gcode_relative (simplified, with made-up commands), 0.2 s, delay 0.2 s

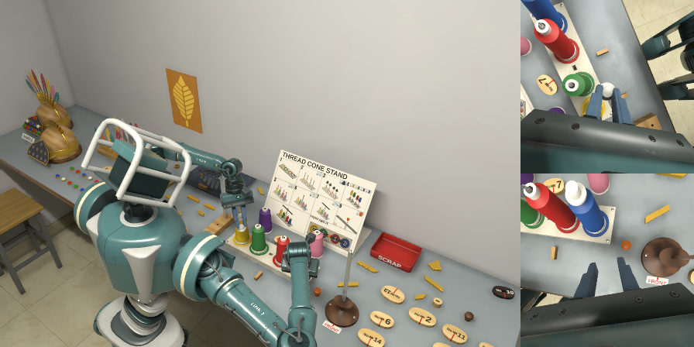R 334 -351 133, 40 14 -91, 34 -94 0, 34. L 391 -62 166, -25 -33 -91, -80 60 0, 16. Base. Camera -498 -802 1204, 66 48 -58, 58 -82 -2

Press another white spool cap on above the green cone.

T1 G91 G1 X-35.1 Y-17.5 Z-30.3
T2 G91 G1 X19.9 Y-5.0 Z1.4 A0.0 B0.0 C0.0 S0.0
